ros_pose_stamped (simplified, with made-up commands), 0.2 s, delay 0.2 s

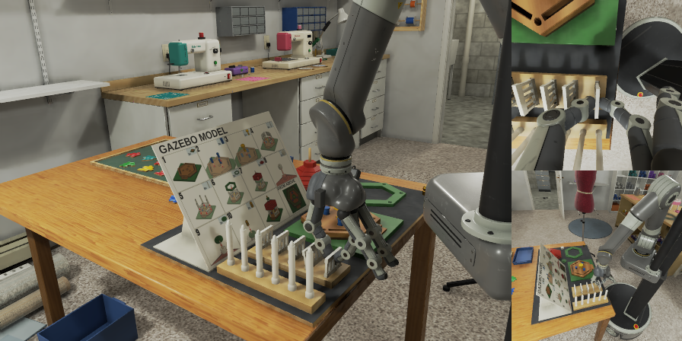R 217 321 72, 0 0 -100, -64 -77 0, 2, tips 0 -13 176, 30 111 168, 0 12 177, -30 116 164. Base. Camera -574 468 527, 94 1 -33, -1 -100 -4
pose: {position: {x: 0.2172, y: 0.3206, z: 0.0723}, orientation: {x: -0.940, y: 0.341, z: 0.000, w: 0.001}}
gripper: {position: 0.0022}
thumb: {thumb_x: 0.0000, thumb_y: -0.0132, thumb_z: 0.1755}
index: {index_x: 0.0303, index_y: 0.1113, index_z: 0.1680}
middle: {middle_x: 0.0000, middle_y: 0.0123, middle_z: 0.1774}
ring: {ring_x: -0.0303, ring_y: 0.1156, ring_z: 0.1642}
base: {forward: 0.0000, left: 0.0000, turn_left: 0.000}

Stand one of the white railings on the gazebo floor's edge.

pose: {position: {x: 0.2172, y: 0.3208, z: 0.0751}, orientation: {x: -0.940, y: 0.341, z: 0.000, w: 0.001}}
gripper: {position: 0.0000}
thumb: {thumb_x: 0.0000, thumb_y: -0.0071, thumb_z: 0.1732}
index: {index_x: 0.0303, index_y: 0.1084, index_z: 0.1704}
middle: {middle_x: 0.0000, middle_y: 0.0016, middle_z: 0.1732}
ring: {ring_x: -0.0303, ring_y: 0.1028, ring_z: 0.1727}
